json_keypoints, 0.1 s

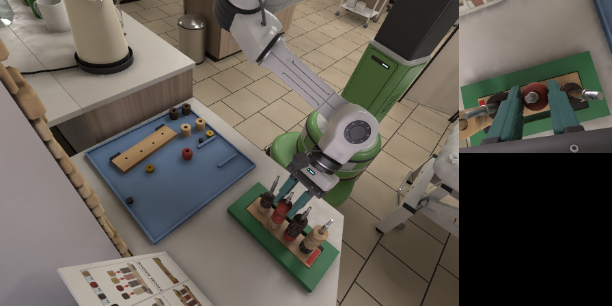R 704 339 854, 49 9 -87, 19 -98 0, 32. Base. Camera 1004 497 1366, -38 -52 -77, -88 47 11
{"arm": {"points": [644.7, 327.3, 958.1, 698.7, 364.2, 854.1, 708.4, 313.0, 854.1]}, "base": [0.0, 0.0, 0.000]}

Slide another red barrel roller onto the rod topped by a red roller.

{"arm": {"points": [645.0, 327.4, 946.8, 697.4, 371.7, 842.8, 710.0, 305.7, 842.7]}, "base": [0.2, 0.1, 0.000]}
